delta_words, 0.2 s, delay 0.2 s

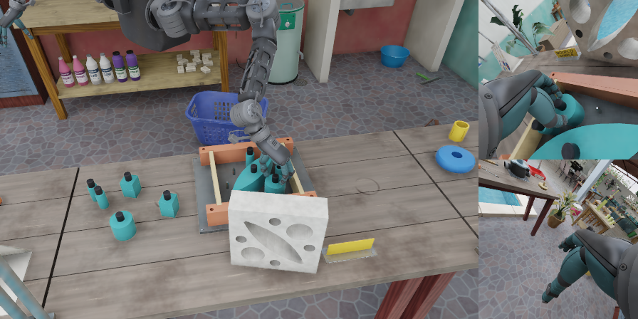R -1016 658 1582, 0 100 0, -72 0 -70, 96, tips 15 -12 123, 21 106 124, 4 106 125, -13 107 122. L 96 784 807, 2 100 0, -87 2 49, 40, tips 15 -19 124, 24 -75 125, 6 -74 125, -10 -41 65. Base. Camera 1721, -1 66 75, 100 2 0

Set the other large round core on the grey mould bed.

R right 0t500500500 L left 19 up 33 near 8 tipnear 1 cw 1 close 1t500500500i500500500m500500500r500500499
